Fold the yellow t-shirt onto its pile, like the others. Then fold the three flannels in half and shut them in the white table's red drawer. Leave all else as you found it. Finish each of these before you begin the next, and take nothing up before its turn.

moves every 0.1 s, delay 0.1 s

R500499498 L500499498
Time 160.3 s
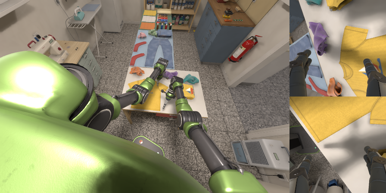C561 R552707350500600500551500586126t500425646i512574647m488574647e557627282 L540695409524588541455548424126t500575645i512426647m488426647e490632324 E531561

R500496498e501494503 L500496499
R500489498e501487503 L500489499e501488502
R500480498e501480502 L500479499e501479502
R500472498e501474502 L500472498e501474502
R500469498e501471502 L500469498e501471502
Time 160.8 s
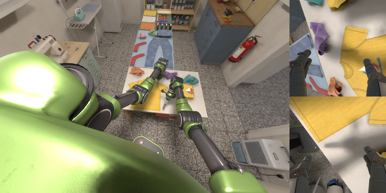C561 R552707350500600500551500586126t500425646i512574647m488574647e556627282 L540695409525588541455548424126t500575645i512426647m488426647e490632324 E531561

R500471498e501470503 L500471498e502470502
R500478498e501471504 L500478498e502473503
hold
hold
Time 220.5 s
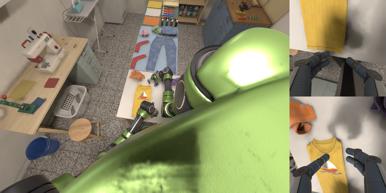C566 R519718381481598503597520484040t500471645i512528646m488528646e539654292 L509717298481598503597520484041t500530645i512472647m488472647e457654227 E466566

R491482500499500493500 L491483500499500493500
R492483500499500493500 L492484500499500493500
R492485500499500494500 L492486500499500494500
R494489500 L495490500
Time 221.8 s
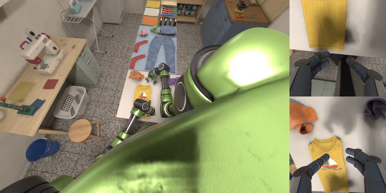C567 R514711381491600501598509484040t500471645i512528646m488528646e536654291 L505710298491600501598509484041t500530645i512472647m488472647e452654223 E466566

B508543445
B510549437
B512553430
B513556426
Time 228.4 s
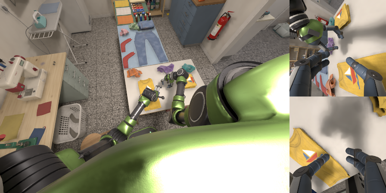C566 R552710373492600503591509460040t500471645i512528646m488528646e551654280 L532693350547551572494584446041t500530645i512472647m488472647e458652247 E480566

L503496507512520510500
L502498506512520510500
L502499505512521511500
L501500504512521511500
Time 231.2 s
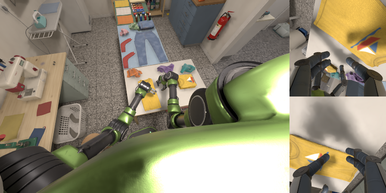C567 R539715369497600492568496426040t500471645i512528646m488528646e547655274 L517709356553584511438530572041t500530645i512472647m488472647e460647260 E480566

R486501497500510500500 L481508502503514513500
R486501498500509500500 L481507503503514513500
R487500498501509501500 L481506503503513513500
R487500498501509501500 L481506504503513512500
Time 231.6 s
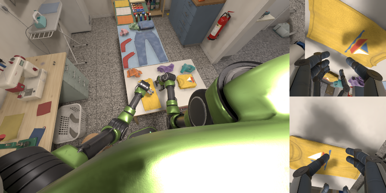C566 R534716369496600493559496419040t500471645i512528646m488528646e547655272 L511712357542591506447519582041t500530645i512472647m488472647e460647261 E480566

R487500498501508501500 L482505504502512512500
R487500498502508501500 L482505503502512511500
R487500498502507501500 L483505503502511511500
R488500499502507501500 L483504503502510511500
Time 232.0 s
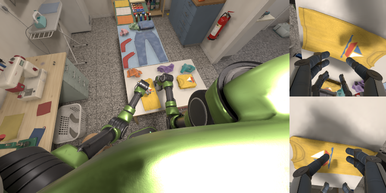C566 R530716369495600494551498414040t500471645i512528646m488528646e547655270 L505714358530595503457510590041t500530645i512472647m488472647e461646263 E480566

R489499499501506501500 L484503503502510511500
R490499499501505501500 L484502504502510510500
R491499499501505501500 L485502504501509510500
R491499499502505501500 L485502504501509509500
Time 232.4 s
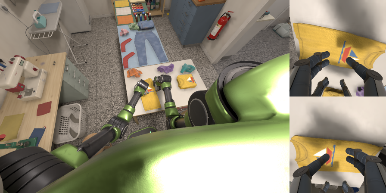C566 R527716369493600496545499411040t500471645i512528646m488528646e546655269 L500716360519598502466504594041t500530645i512472647m488472647e461646264 E480566

R492499499502504501500 L486501503501508509500
R494499499 L490501502
L494500500
hold
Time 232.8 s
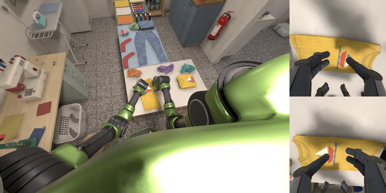C567 R524716369492600498541501409040t500471645i512528646m488528646e546655268 L495716361510600502475500597041t500530645i512472647m488472647e461645265 E480566

hold
hold
R499503498 L499504499
R499508498 L500508498
R500513498 L500513498
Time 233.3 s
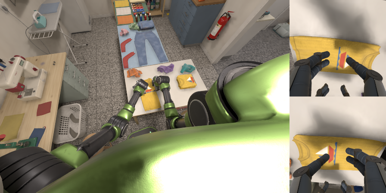C566 R524717369492600498541502409040t500471645i512528646m488528646e546655268 L495717361509600502475500597041t500530645i512472647m488472647e461645265 E480566

R500517498 L500516499500501501500
R500520498 L499520499
R499521499 L499522499
R499522499 L499523498
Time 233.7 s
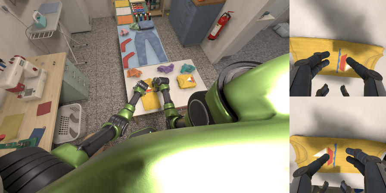C566 R524722368492600498541501409040t500471645i512528646m488528646e546655268 L495722361508600502476500597041t500530645i512472647m488472647e461644266 E480566

R499523499 L500523498
R499522498500500499500 L500522498500500501500
R499521498 L500521498
R499518498 L499518499
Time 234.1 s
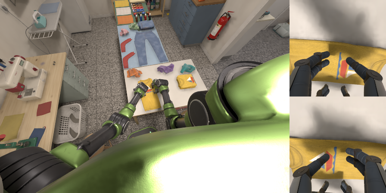C567 R524729368492600498541501409040t500471645i512528646m488528646e546655269 L495729361507600502476500597041t500530645i512472647m488472647e463642269 E480566

R500515498 L499515498
R500510498
L499504498
hold
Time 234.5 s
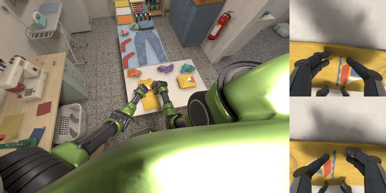C567 R524735368493600498541501409040t500471645i512528646m488528646e546655271 L495735361507600501476500597041t500530645i512472647m488472647e464640272 E480566

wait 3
L500499499
hold
hold
L500500499
R499500499 L500501499
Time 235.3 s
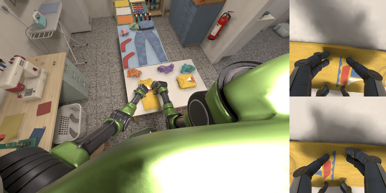C567 R524735368493600498541501409040t500471645i512528646m488528646e546655271 L495735361507600501476500597041t500530645i512472647m488472647e464640272 E480566

R499502499 L499502499
R499503499 L499503499
R499503499 L499503499
R499503499 L500503499
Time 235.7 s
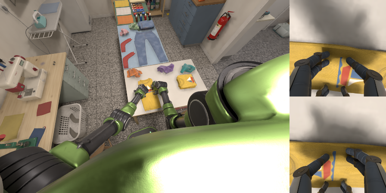C567 R524736368493600498541501409040t500471645i512528646m488528646e546655271 L495736361507600501476500597041t500530645i512472647m488472647e464640273 E480566

R499503499 L500503499
hold
R499502499 L500503498
R499502499 L500503498
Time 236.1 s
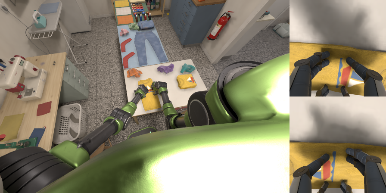C567 R524737368493600498541501409040t500471645i512528646m488528646e546655271 L495737361507600502476500597041t500530645i512472647m488472647e465639274 E480566

R499503499 L500503498
R500503499 L499503499
R500503498 L499503499
R500504498 Lt500499500
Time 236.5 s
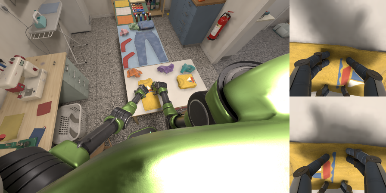C566 R524738368493600498541501409040t500471645i512528646m488528646e546655272 L495738361507600502476500597040t500529645i512472646m488472647e466638275 E480566

L499502498
hold
hold
Ri500500501
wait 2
Li500500501
hold
Ri500501502
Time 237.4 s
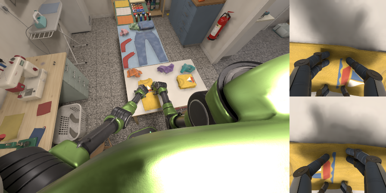C566 R524738369493600498541501409040t500471645i512528646m488528646e546655273 L495738362507600502476500597040t500529645i512472647m488472647e466638276 E480566

Rt500505500i500496501m500495500 Lt500495500i500505500m500505500
R499502499 L499502499
R499502500i500495500 L499502500i500505500m500505500
R499502501t500505500i500495500m500495500 L499502501t500495500i500505500m500505500
R499502501t500505500i500495500m500495500 L499502501t500495500i500505500m500505500
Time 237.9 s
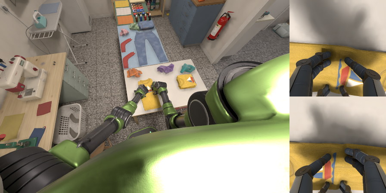C566 R524738369493600498541501409032t500475645i512525646m488524646e546655273 L495738362507600502476500597032t500525645i512476646m488476647e466637277 E480566

R499502501 L498502501m500505500
R499502501t500505500i500496500m500495500 Lt500496500i500504500m500505500
R499502501t500505500i500496500m500495500 L498502500t500496500i500504500m500505500
R499502501t500505500i500496500m500495500 L498502501t500496500i500504500m500505500
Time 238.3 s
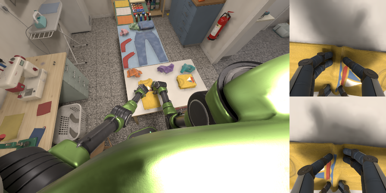C566 R523738370493600498541501409023t500480645i512521646m488519647e546655274 L495738363507600502476500597023t500520645i512480646m488481647e466636278 E480566

R499503501t500505500i500496500m500495500 L498502501t500496501i500504501m500505500
R499502501t500505500i500496501m500495500 L498502501t500496501i500504501m500505500
R500502501t500505500m500495500 L498502501t500496501i500504501m500506500
R500503501t500505500i500496501m500495500 Lt500494500i500505500m500506500
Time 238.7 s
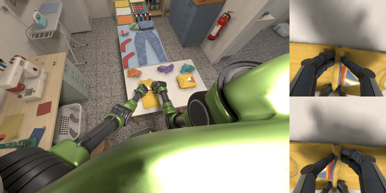C566 R523738371493600498541501409013t500485645i512517646m488514647e546655275 L495738364507600502476500597014t500516646i512484647m488486647e467635279 E480566

R500503501t500505500i500495500m500494500 L498502500t500494500i500505500m500506500
R500503501t500505500i500495500m500494500 Lt500494500i500505500m500507500
Rt500505500i500495500m500494500 Lt500499499i500505500m500507499
Rt500504500i500495500m500493499 Lt500500499i500506499m500509498
